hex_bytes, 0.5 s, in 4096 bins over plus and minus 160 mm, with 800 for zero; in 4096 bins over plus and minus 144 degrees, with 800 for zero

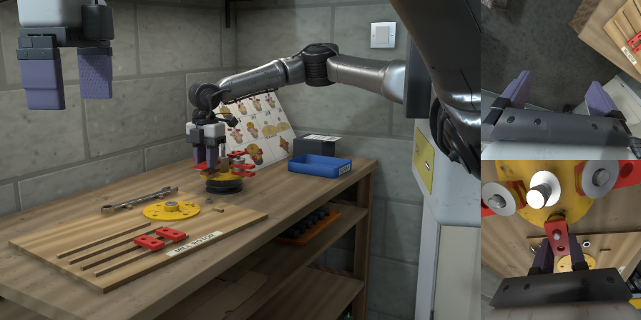R -94 305 1270, 0 100 0, 84 0 -55, 28. L -188 52 553, 0 100 0, 21 0 98, 94. Base. Camera 404, 0 23 97, 100 1 0

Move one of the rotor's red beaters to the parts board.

761881618800800800FC4800800800800800800000800800800
